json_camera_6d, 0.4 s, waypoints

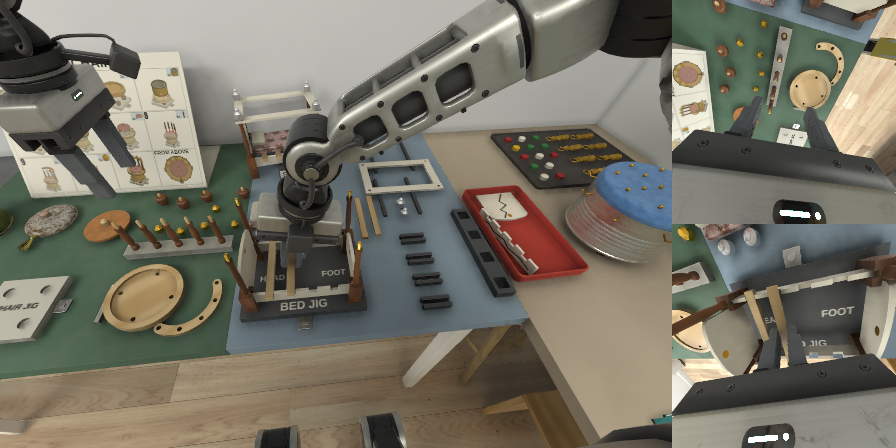R -73 57 442, -24 66 71, 97 8 24, 11. L -310 -70 376, 0 66 75, 10 75 -66, 59. Base. Head -6 49. Camera 443, 0 -66 -75
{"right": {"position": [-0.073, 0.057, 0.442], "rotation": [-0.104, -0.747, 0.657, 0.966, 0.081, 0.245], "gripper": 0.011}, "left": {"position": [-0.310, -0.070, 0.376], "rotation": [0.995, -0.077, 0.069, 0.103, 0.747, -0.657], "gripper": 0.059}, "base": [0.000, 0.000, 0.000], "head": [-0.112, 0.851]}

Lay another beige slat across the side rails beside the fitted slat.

{"right": {"position": [-0.074, 0.062, 0.448], "rotation": [-0.104, -0.750, 0.653, 0.990, -0.017, 0.138], "gripper": 0.000}, "left": {"position": [-0.310, -0.070, 0.376], "rotation": [0.995, -0.077, 0.069, 0.103, 0.747, -0.657], "gripper": 0.059}, "base": [0.000, 0.000, 0.000], "head": [-0.112, 0.850]}
